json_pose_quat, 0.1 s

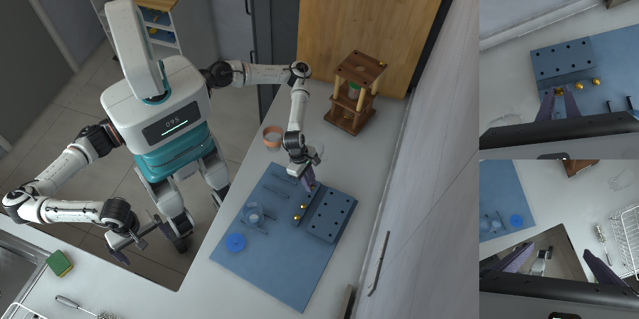R 429 -272 1095, 0 0 -100, 0 -100 0, 128. L 468 351 866, 32 11 -94, 34 -94 0, 21. Base. Camera 981 -167 2198, -49 23 -84, 55 83 -10
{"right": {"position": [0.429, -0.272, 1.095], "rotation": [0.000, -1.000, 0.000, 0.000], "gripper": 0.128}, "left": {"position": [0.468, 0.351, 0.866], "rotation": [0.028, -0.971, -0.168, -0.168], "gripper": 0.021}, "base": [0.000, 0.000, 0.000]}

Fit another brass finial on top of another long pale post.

{"left": {"position": [0.451, 0.374, 0.891], "rotation": [0.031, -0.968, -0.183, -0.167], "gripper": 0.000}}
